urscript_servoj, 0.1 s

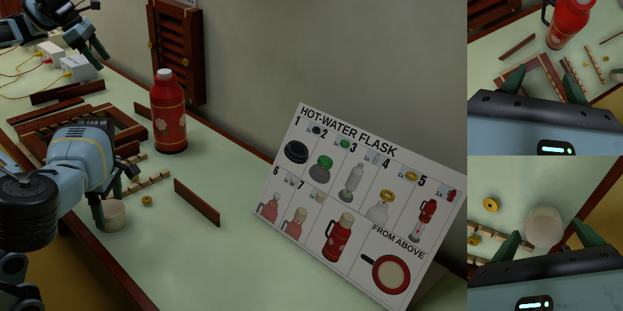R joints 96 80 -82 137 -102 83 100, 334 -332 48, -1 1 -100, -68 -73 0, 98. L joints 109 27 -58 117 -109 99 47, 494 56 264, 42 -28 -86, -55 -83 0, 70. Torso joints 395. Base. Camera 121 -1189 740, 47 70 -54, 83 -56 0
servoj([1.6712, 1.4012, -1.4307, 2.3961, -1.7810, 1.4522, 1.7487]) # right
rq_move(27) # right
servoj([1.8989, 0.4792, -1.0090, 2.0491, -1.9048, 1.7278, 0.8258]) # left
rq_move(93) # left
set_torso([0.395])
set_base([0.000, 0.000, 0.0000])

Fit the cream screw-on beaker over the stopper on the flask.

servoj([1.6453, 1.3953, -1.4440, 2.3890, -1.8168, 1.4274, 1.7527]) # right
